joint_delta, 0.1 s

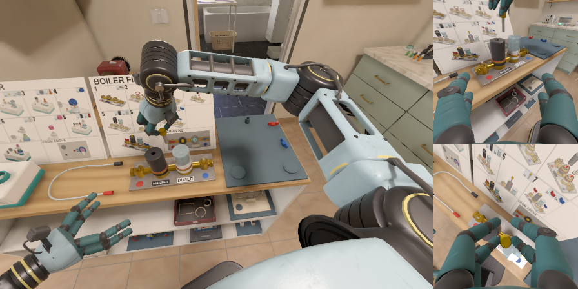R joints 93 32 -80 104 -106 84 -38, 531 -47 209, 42 15 -89, 34 -94 0, 14, tips 18 -15 131, 19 15 131, -19 16 131, -19 -17 132. L joints -28 17 15 135 83 -67 31, 381 147 99, 50 -81 -31, -85 -52 0, 112, tips 19 66 131, 19 -66 131, -19 -66 131, -19 66 131. Torso joints 696. Base. Head -27 49. Camera 123 -35 543, 59 -30 -75, -45 -89 0

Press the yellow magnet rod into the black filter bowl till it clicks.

R495446495484493474479501t500500500i500500500m500490496r500510496 L499499498496501501494500 T502 B500500500
